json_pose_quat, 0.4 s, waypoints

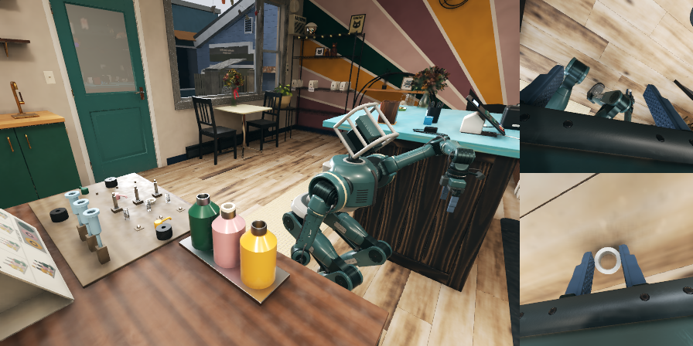R 141 -363 25, 25 -1 -97, 1 100 -1, 35. L 401 142 794, 0 0 -100, 47 -88 0, 110. Base. Camera 626 -1076 1307, -71 59 -38, 63 78 2
{"right": {"position": [0.141, -0.363, 0.025], "rotation": [0.124, 0.004, 0.992, -0.006], "gripper": 0.035}, "left": {"position": [0.401, 0.142, 0.794], "rotation": [0.001, -0.970, -0.241, 0.000], "gripper": 0.110}, "base": [0.000, 0.000, 0.000]}

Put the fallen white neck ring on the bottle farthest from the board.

{"right": {"position": [0.144, -0.365, 0.031], "rotation": [0.128, 0.004, 0.992, -0.007], "gripper": 0.001}, "left": {"position": [0.401, 0.142, 0.795]}}
